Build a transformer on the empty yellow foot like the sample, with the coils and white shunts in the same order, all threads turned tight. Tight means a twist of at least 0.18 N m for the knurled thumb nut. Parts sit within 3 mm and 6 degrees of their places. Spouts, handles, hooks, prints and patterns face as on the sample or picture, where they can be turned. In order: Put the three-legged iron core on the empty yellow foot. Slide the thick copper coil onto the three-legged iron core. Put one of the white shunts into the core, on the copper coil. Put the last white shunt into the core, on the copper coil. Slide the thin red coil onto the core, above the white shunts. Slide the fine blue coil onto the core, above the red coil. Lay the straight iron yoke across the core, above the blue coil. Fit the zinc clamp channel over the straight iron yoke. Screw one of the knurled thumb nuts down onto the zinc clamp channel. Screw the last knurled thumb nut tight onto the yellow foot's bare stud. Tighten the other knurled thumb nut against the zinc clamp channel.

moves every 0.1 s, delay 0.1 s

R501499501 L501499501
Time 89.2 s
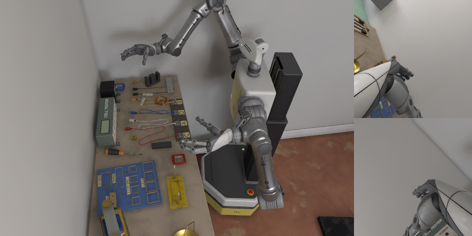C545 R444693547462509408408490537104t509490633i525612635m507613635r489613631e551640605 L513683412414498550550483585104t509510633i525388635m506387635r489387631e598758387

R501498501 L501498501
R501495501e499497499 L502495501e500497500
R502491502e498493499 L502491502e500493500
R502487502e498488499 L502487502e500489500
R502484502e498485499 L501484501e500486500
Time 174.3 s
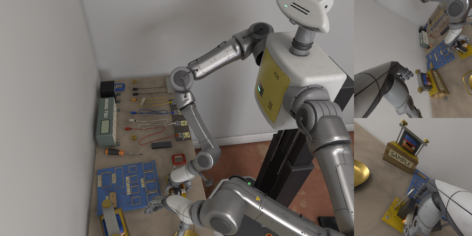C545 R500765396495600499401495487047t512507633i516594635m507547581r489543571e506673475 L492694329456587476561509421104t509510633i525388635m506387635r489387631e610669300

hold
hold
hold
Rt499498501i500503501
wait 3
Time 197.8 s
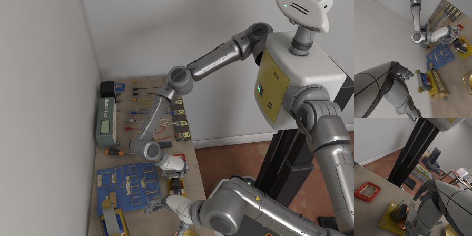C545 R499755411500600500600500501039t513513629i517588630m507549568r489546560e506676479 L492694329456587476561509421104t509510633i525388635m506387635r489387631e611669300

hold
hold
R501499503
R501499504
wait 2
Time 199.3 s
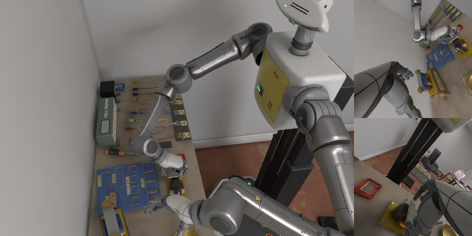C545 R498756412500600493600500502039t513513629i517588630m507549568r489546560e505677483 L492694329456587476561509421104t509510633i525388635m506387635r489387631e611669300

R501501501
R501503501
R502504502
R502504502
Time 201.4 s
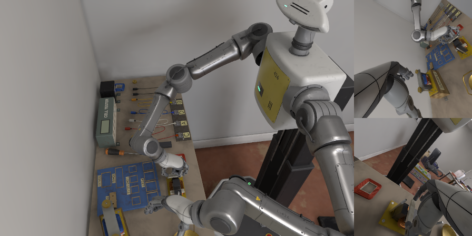C545 R498755412500600493600500502038t513513629i517588630m507549568r489546560e504677484 L492694329456587476561509421104t509510633i525388635m506387635r489387631e611669300

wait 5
R503500501498500501500
R504500500497500503500t503510499i500491499
R503500501497500502500
R502500501t503510499
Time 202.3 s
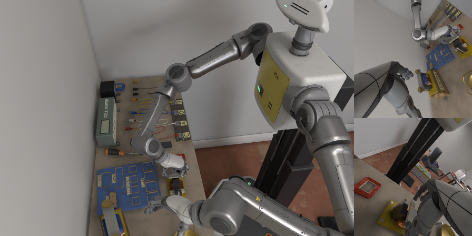C545 R499756411497599490600503502039t513513629i516588630m507549568r489546560e504677486 L492694329456587476561509421104t509510633i525388635m506387635r489387631e611669300

hold
R501500501
R501500501
R502501502
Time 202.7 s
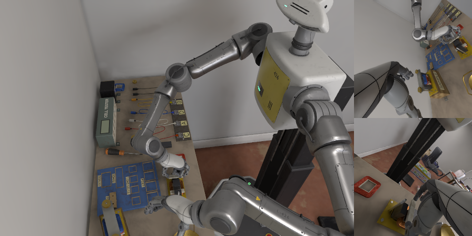C545 R499756411498599489600502502039t513513629i516588630m507549568r489546560e504677486 L492694329456587476561509421104t509510633i525388635m506387635r489387631e611669300

R502502502
R501503502
R501504501
R501505501
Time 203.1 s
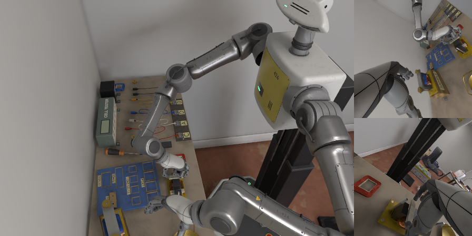C545 R499758411498599489600502502039t513513629i516588630m507549568r489546560e504678485 L492694329456587476561509421104t509510633i525388635m506387635r489387631e611669300

R501505502
R501505502500500501500
R501505501
R501504501
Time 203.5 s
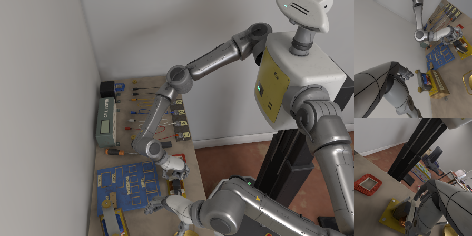C545 R499761411497599490600503502039t513513629i516588630m507549568r489546560e505680485 L492694329456587476561509421104t509510633i525388635m506387635r489387631e611669300

R501504501
R501505501
R502505501
R502504502
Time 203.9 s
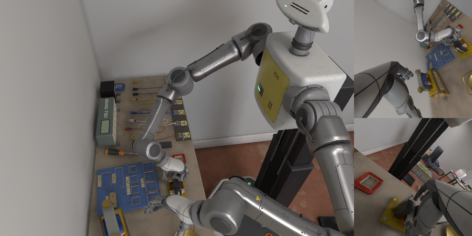C545 R499763411497599490600503502039t513513629i516588630m507549568r489546560e506681484 L492694329456587476561509421104t509510633i525388635m506387635r489387631e611669300

R501504502
R501505502
R501505501
R501505501
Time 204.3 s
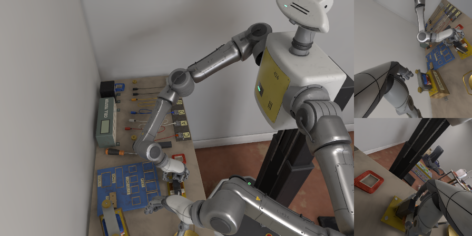C545 R499766411497599490600503502039t513513629i516588630m507549568r489546560e507683483 L492694329456587476561509421104t509510633i525388635m506387635r489387631e611669300

R502504501
hold
R501500502
hold
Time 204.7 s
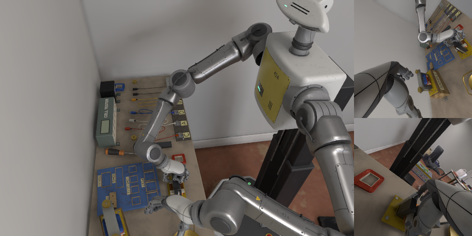C545 R499767411497599490600503502039t513513629i516588629m507549568r489546560e507683482 L492694329456587476561509421104t509510633i525388635m506387635r489387631e611669300

hold
Rt502508499i501493499
Rt500503500i500498500
Rt500500501i500500501
Rt500499501i500500501
R501500501t500499502i500500502
Rt500499502i500501502
Rt499497504i500503504
hold
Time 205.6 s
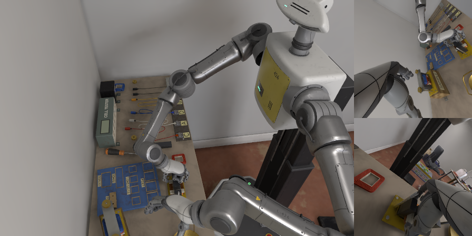C545 R499767411497599490600503502043t512511631i515591632m507549568r489546560e508684482 L492694329456587476561509421104t509510633i525388635m506387635r489387631e610669300

hold
hold
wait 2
R501499501
R501493501
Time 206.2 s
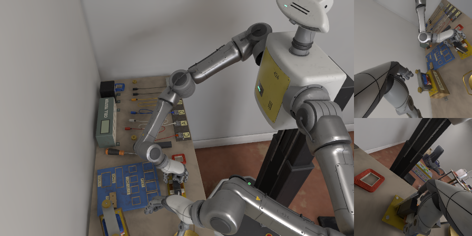C545 R499767411497599489600503502046t512509634i515593635m507549568r489546560e507684482 L492694329456587476561509421104t509510633i525388635m506387635r489387631e610669300

R501485501
R501473502m500499504r500499504
R502463502i501501501m500498508r500499506
R501456502t500499500m500498508r500499506
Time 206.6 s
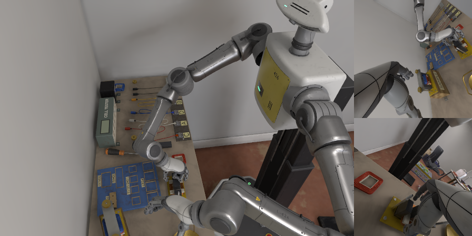C545 R499759411497599490600503502046t512509634i516593635m507548570r489545562e504677486 L491694329456587476561509421104t509510633i525388635m506387635r489387631e611669300

R501458501m500500507r500499506
R501467501m500500505r500499505
R501480501r500499504
R501490502
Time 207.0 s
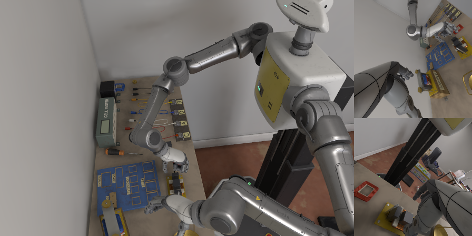C545 R499744411497599489600504502046t512508634i516594636m507547579r489544570e500670489 L492694329456587476561509421104t509510633i525388635m506387635r489387631e611669300

hold
hold
hold
Ri500501500m500500501
Rt499496500i502506500m499501512
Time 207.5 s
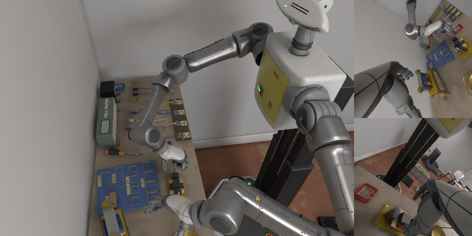C545 R499743411497599490600503502046t512508634i516594636m507547580r489544571e500669489 L492694329456587476561509421104t509510633i525388635m506387635r489387631e611669300

R501499501t498489501i505512501m498514536
Rt498485500i506515500m499546551
Rt498487499i507509500m501560540
Ri505506499m502548518
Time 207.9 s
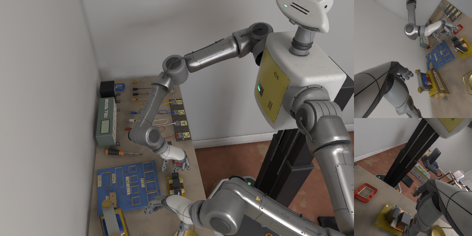C545 R499743411497599490600503502089t509493634i523610636m505587633r489544571e500669489 L492694329456587476561509421104t509510633i525388635m506387635r489387631e611669300

Rm502526502
hold
Rm500504499
R501500503499502500500t501505501i500495501m500496500
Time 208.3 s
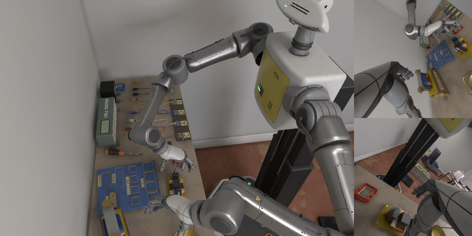C545 R499743411497599490600503502104t509490633i526612635m507612635r489544571e500669489 L492694329456587476561509421104t509510633i525388635m506387635r489387631e611669300

R502500505499504500500t501509501i500492501m500492500
R502501509498508501500t502511500i500490500m500489500
R503502514497513502500t502510500i500490500m500489500
R503504518496516502500t500502500i500499500m500498500
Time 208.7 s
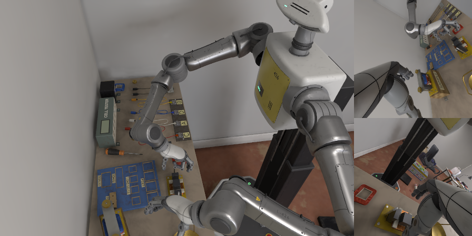C545 R499743414494599488599505490082t511502634i526601636m507601635r489544571e499670497 L492694329456587476560509421104t509510633i525388635m506387635r489387631e611669300

R503504519495518501500t500508501i500496501m500495500r500500498
R504504518495518501500t500502500i500498500m500498500r500499500
R504504518496518501500i500500499m500499500r500500501
R504505518496518500500t500504500i500499500m500498500r500500499
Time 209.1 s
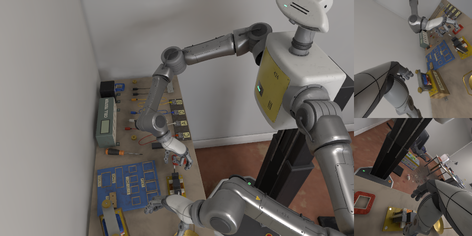C545 R500746421488598484593505464076t511506634i526598636m507598635r489543571e499672514 L492694329456587476560509421104t509510633i525388635m506387635r489387631e611669300

R503505518496519500500t500499500i500500499m500499500r500500501
R503505519497519500500t500501500i500499500
R503505519498519499500t500497500i500499500r500500501
R503506518499518498500
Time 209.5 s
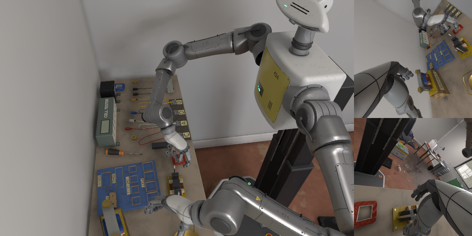C545 R501748428484597484580503440074t511507634i526598635m507597635r489543572e501673529 L492694329456587476560509421104t509510633i525388635m506387635r489387631e611669300

R503507518500518497500
R503507517500518496500
R503507517500518496500
R502508517501518495500
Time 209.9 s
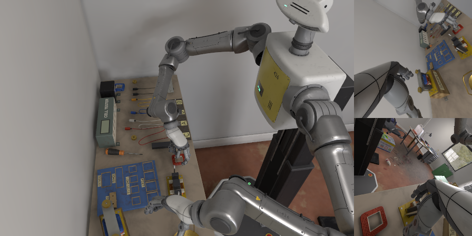C545 R502751435485598488561500421075t511505634i526597636m507597635r489543571e503673539 L492694329456587476561509421104t509510633i525388635m506387635r489387631e611669300

R502508517502518494500
R502508516502517493500
R502509516502517493500
R501511517502517493500
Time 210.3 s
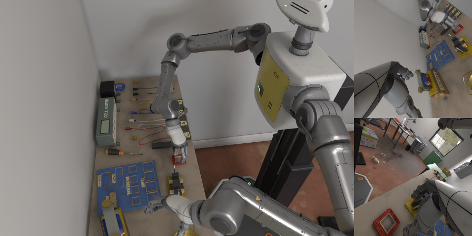C545 R502755442492600494538498408075t511505634i526597636m507597635r489543571e505672545 L492694329456587476561509421104t509510633i525388635m506387635r489387631e611669300

R502513516503517493500
R502517514502514495500
R501520509501510497500
R501518506501505498500
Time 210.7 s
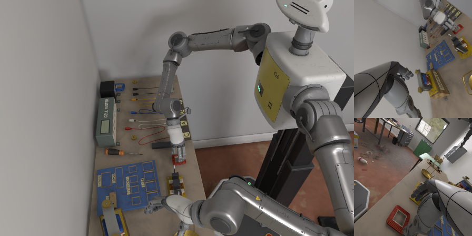C545 R503762448500600498518498402075t511505634i526597636m507597635r489543571e507674548 L492694329456587476561509421104t509510633i525388635m506387635r489387631e611669300

R501510502
hold
R501500501
hold
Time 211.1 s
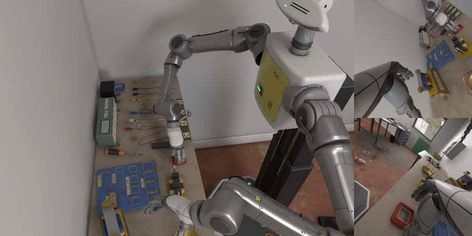C545 R503765448500600499517499401075t511505634i526597636m507597635r489543571e508676548 L492694329456587476561509421104t509510633i525388635m506387635r489387631e611669300

hold
R501504501
R501511501
R501517501
R501520501
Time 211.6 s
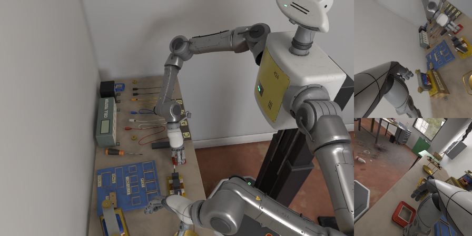C545 R503770448501600499517499401075t511505634i526597636m507597635r489543571e509679547 L492694329456587476561509421104t509510633i525388635m506387635r489387631e611669300

R502518500
R501513501
R501507501
hold
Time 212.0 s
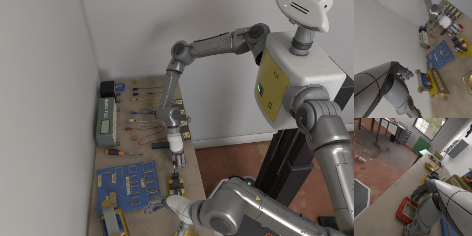C545 R503775448501600499517499401076t511505634i526597636m507597635r489543571e510684546 L492694329456587476561509421104t509510633i525388635m506387635r489387631e611669300

hold
Rt500503500i500498500m500498500
Rt500511500i500495500m500494499r500500497
Rt501519499i499491500m500490499
Rt501521499i499491500m500490499r500500497
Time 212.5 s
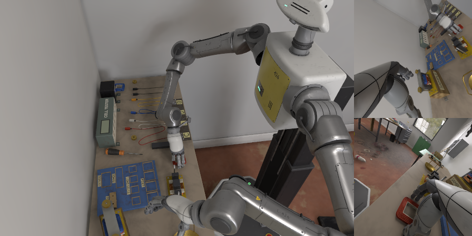C545 R503776448500600499517499401070t511507634i526593636m507593635r489543570e510684546 L492694329456587476561509421104t509510633i525388635m506387635r489387631e610669300

Rt501521498i499490499m500490499r500500497
Rt501520498i500489499m500489499r500500497
Rt501520497m500489499r500500497
Rt501521497r500500497
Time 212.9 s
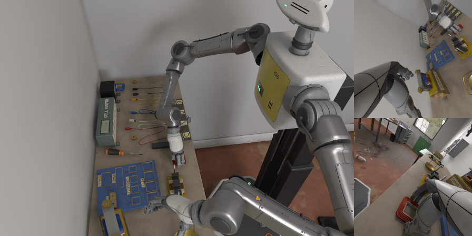C545 R503775448500600499517499401058t512513634i525587635m507587635r489543566e510683545 L492694329456587476561509421104t509510633i525388635m506387635r489387631e611669300

Rt501521497m499490498r500501497
Rt501522497r500501497
Rt501521497
Rt501521497r500501498
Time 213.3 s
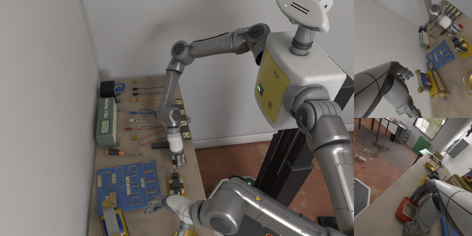C545 R503776448500600499517499401058t512512634i526587635m507587635r489544562e510684546 L492694329456587476561509421104t509510633i525388635m506387635r489387631e611669300

Rt501521497e493490494
Rt501522497r500502499e486479488
Rt501521497e485476485
Rt501522497e488480487
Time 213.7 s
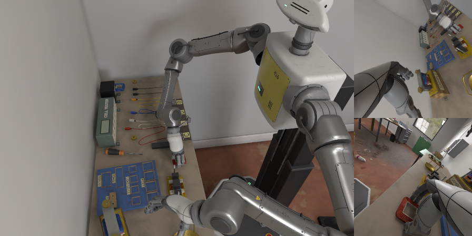C545 R503776448500600499517499401058t512512634i526587635m507587635r489546561e505676541 L492694329456587476561509421104t509510633i525388635m506387635r489387631e611669300

Rt501521497e491485488
Rt501521497e493487490
Rt501521497e495490492
Rt501521497e497494495
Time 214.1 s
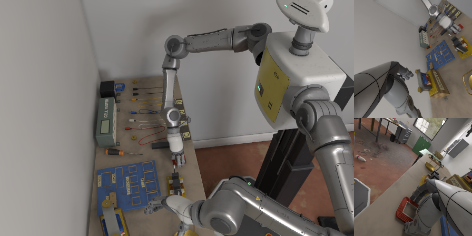C545 R503776448500600499517499401058t512513634i526587635m507587635r489547560e501669537 L492694329456587476561509421104t509510633i525388635m506387635r489387631e611669300

Rt501521497e498497496
Rt501521497e498497496
Rt501521497m500490498
Rt501521497
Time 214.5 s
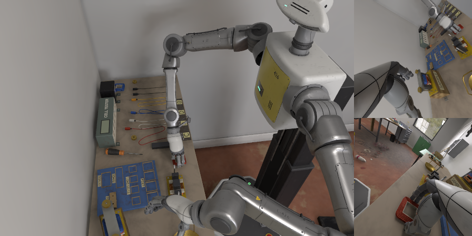C545 R503776448501600499517499401058t512513634i526587635m507587635r489547560e500666535 L492694329456587476561509421104t509510633i525388635m506387635r489387631e611669300

Rt501521497e500500500
Rt501521497
Rt501521497
R501497501t501521498
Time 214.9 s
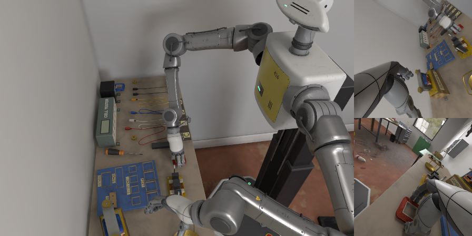C545 R503776448501600499517499401058t512513634i526587635m507587635r489547560e500665535 L492694329456587476561509421104t509510633i525388635m506387635r489387631e611669300

R501490501t501521498e501494506
R500477501t501522497e499483508
R500461501t501522497e496466507
R501450501t501522497e493452499
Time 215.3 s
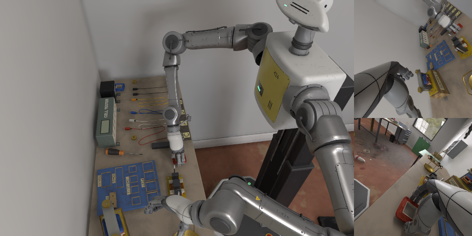C545 R503769448500600498517498401058t512513634i526587635m507587635r489547561e499658537 L491694329456587476561509421104t509510633i525388635m506387635r489387631e611669300

R501444499500502500500t501522497e495446501
R502447496500505500500t501522497e501459510
R501457491500511499500t501522497e504480514
R502468488501516499500t501522497
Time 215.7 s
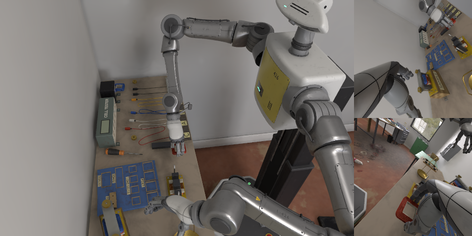C545 R502748446500600498512498401058t512513634i526587635m507587635r489547561e499642540 L492694328456587476561509421104t509510633i525388635m506387635r489387631e611669300

R501479484501519500500t501522497
R499488482500520500500t501522497
R499492481500520501500t501522497
R500495482500520501500t501522497
